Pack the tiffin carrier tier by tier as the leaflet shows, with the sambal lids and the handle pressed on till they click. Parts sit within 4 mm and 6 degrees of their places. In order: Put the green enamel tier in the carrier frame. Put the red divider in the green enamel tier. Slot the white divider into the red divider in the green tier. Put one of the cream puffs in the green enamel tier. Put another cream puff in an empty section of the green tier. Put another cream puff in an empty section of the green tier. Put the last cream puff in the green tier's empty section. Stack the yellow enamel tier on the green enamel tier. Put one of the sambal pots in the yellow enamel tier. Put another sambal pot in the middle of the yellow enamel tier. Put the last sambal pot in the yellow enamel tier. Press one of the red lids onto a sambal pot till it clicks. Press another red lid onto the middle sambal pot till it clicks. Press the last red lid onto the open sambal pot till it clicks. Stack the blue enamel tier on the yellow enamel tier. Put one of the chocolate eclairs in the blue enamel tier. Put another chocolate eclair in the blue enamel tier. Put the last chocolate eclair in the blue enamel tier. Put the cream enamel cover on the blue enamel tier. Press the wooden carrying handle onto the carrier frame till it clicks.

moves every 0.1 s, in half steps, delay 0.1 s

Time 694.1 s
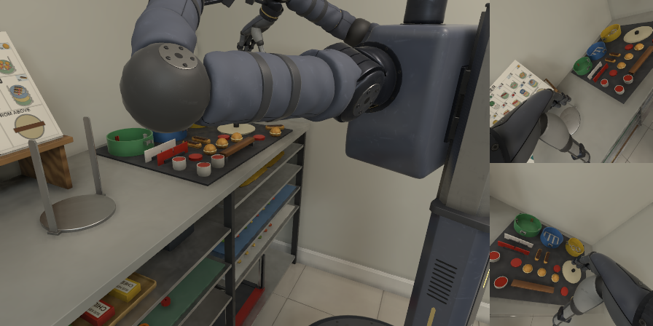C522 R506530536500600500433500574096t515488623i521606624m504606625r487607622l472604602e591512549 L461534438500600500567500426096t515512623i521394624m504394625r487393622l472396602e478518346

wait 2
R500504496497498501500
R499512490493496500500
R498518484488496500500
R496526476482494498500
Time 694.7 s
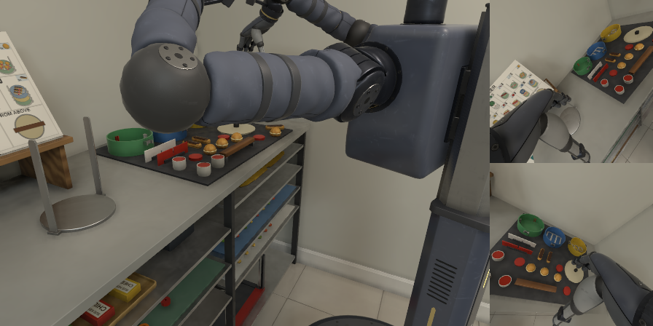C522 R505533534500600495432503573096t515488623i521606624m504606625r487607622l472604602e591514549 L461534438500600500567500426096t515512623i521394624m504394625r487393622l472396602e478518346

R497532467478492498500e501520503
R498536458472490499500e502524504
R500540452467488500500e504530505
R503542444462488499500e504538505
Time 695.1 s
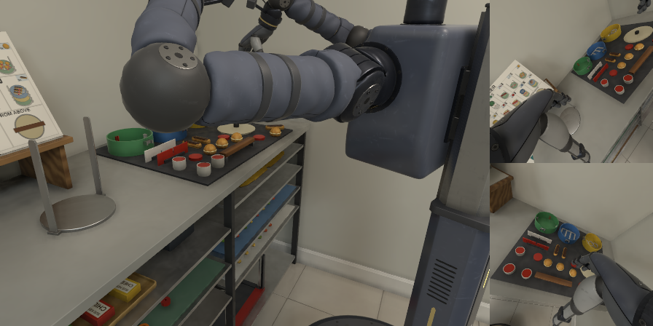C522 R505540525502597476427518565096t515488623i521606624m504606625r487607622l472604602e591520550 L461534438500600500567500426096t515512623i521394624m504394625r487393622l472396602e478518346

R504540436456488498500e505542503
R506536428451488499500e503546502
R508532424446490499500e506552502
R513524420440490497500e509552501
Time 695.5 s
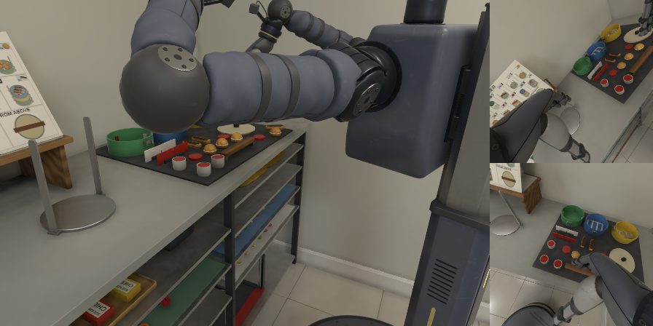C522 R506548509507583444422539549096t515488623i521606624m504606625r487607622l472604602e592530550 L461534438500600500567500426096t515512623i521394624m504394625r487393622l472396602e478518346

R517514418436492496500e516558501
R519500419430494498500e514562497
R519488422424496496500e518566495
R520472429421498494500e520568491
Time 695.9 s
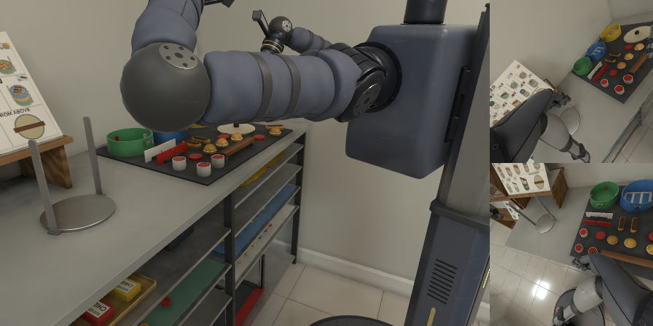C522 R510548492512551415421557523096t515488623i521606624m504606625r487607622l472604602e595539550 L461534438500600500567500426096t515512623i521394624m504394625r487393622l472396602e478518346

R519456441416502491500e522570488
R517440456411506487500e526572486
R514428478406508487500e529576481
R511416502401510484500e530574476
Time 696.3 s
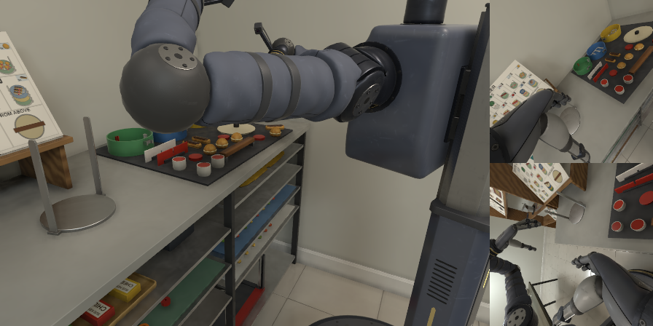C522 R514532480510481402426565480096t515488623i521606624m504606625r487607622l472604602e601557547 L461534438500600500567500426096t515512623i521394624m504394625r487393622l472396602e478518346

R507410530397512479500e532572473
R501412560393512474500e533574467
R501422591389510469500e535576461
R501438617384506466500e537574455
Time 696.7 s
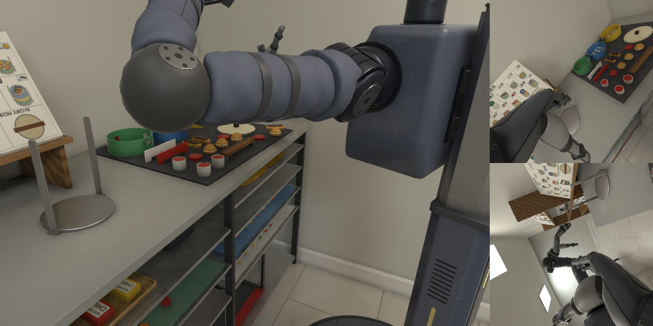C522 R514513490495424435433550446096t515488623i521606624m504606625r487607622l472604602e606568542 L461534438500600500567500426096t515512623i521394624m504394625r487393622l472396602e478518346

R502462637382502464500e539572451
R505494651381496463500e542568446
R508528657379492462500e545566441
R514562652381486463500e547562438
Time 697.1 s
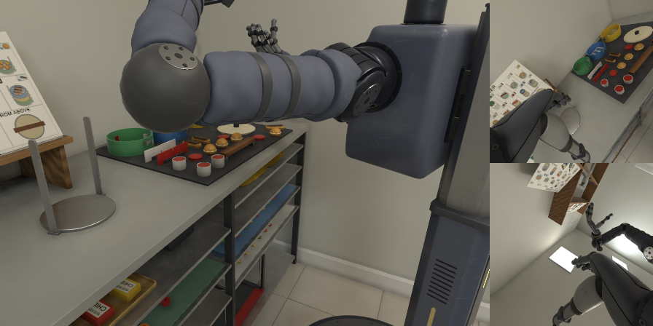C522 R513507523470406514441507419096t515488623i521606624m504606625r487607622l472604602e614583533 L461534438500600500567500426096t515512623i521394624m504394625r487393622l472396602e478518346

R519594636381482466500e550558434
R525616616382478469500e550552430
R531634589384476473500e552546427
R537644560387474477500
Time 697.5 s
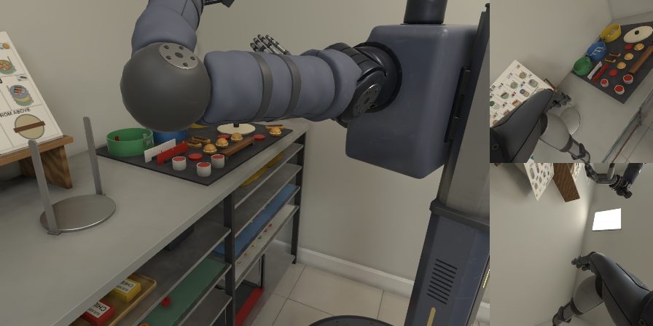C522 R517534554441466573448446434096t515488623i521606624m504606625r487607622l472604602e628596517 L461534438500600500567500426096t515512623i521394624m504394625r487393622l472396602e478518346

R543646530389470480500
R548644500394470484500e557528423
R553640470399468483500e556522417
R557632442405466484500e558516414
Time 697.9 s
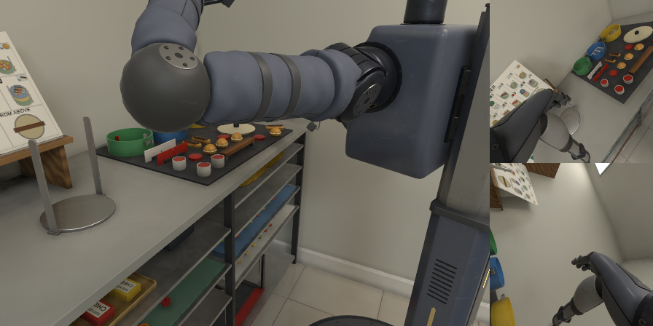C522 R525564556426524563449418472096t515488623i521606624m504606625r487607622l472604602e638601506 L461534438500600500567500426096t515512623i521394624m504394625r487393622l472396602e478518346

R560622418412464486500e560508415
R562610400420464484500e560500415
R564592386429464485500e559492419
R564576379438464486500e559484424
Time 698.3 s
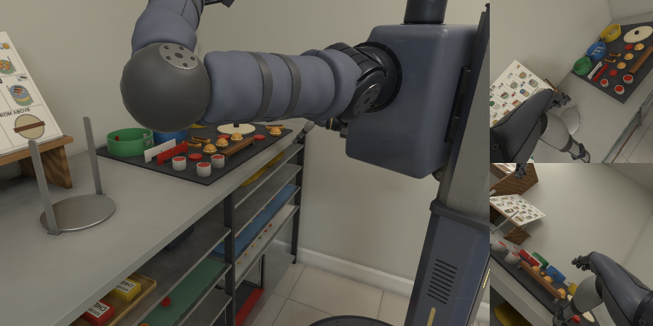C522 R540592532421561508440421514096t515488623i521606624m504606625r487607622l472604602e655602483 L461534438500600500567500426096t515512623i521394624m504394625r487393622l472396602e478518346

R565562378445466489500e556480429
R565546380451466492500e552476434
R565530385456468495500e549472439
R565516392460470496500e544468443
